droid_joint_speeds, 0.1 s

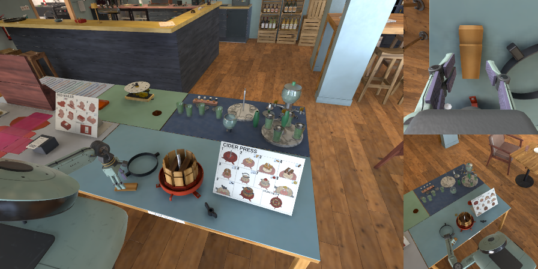R joints -90 106 89 117 -113 -78 -127, 603 174 55, 3 -17 -98, 98 20 0, 55. Torso joints 607. Base. Camera -30 -437 952, 76 19 -62, 21 -98 -4

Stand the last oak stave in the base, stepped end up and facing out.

[0.00, -0.09, 0.12, 0.01, 0.13, 0.07, 0.01, 0.54, 0.000, 0.000, 0.000, 0.00]
